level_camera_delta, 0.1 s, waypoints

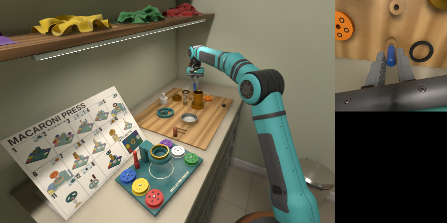R 169 473 1102, 0 100 0, -98 0 18, 20. Camera 559, -2 52 85, 100 4 0

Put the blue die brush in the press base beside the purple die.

R500500500500500500481
